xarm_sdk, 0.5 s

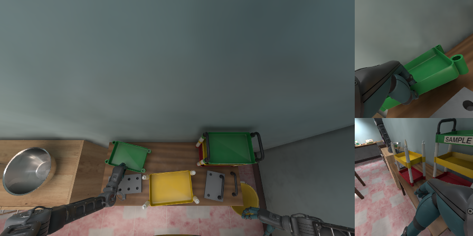R -22 -382 214, -50 36 -78, 69 71 -11, 96, tips 15 -12 123, 21 106 124, 4 106 125, -13 107 122. L 253 344 63, 33 -3 -94, -94 8 -34, 0, tips 14 -40 123, 24 -49 125, 6 -52 124, -10 -42 56. Base. Head 0 69. Camera 216 0 1079, 36 0 -93, 0 -100 0
right.set_servo_cartesian([-21.9, -381.6, 214.5, -171.8, -37.5, 130.9])
right.set_gripper_position(850)
right.move_thumb(15.0, -12.1, 123.1)
right.move_index(21.1, 105.7, 124.2)
right.move_middle(4.0, 106.4, 125.3)
right.move_ring(-12.5, 106.7, 121.6)
left.set_servo_cartesian([253.1, 343.7, 63.5, -160.4, -0.1, -94.6])
left.set_gripper_position(0)
left.move_thumb(13.5, -39.6, 123.4)
left.move_index(23.9, -49.1, 125.2)
left.move_middle(6.5, -52.0, 124.2)
left.move_ring(-10.0, -42.4, 56.3)
base.move(0.0, 0.0, 0.0)
head.move(0.0, 68.8)

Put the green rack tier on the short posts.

right.set_servo_cartesian([-22.1, -380.9, 214.4, -171.8, -37.6, 130.9])
right.move_thumb(14.9, -12.0, 123.1)
right.move_index(21.1, 105.6, 124.3)
right.move_middle(3.9, 106.3, 125.3)
right.move_ring(-12.6, 106.7, 121.6)
left.set_servo_cartesian([253.3, 326.8, 168.8, -159.6, -0.7, -91.5])
left.move_thumb(25.3, -91.6, 82.5)
left.move_index(14.8, -21.3, 107.7)
left.move_middle(3.8, -25.9, 105.0)
left.move_ring(-9.9, -41.6, 56.8)
head.move(-0.1, 68.8)
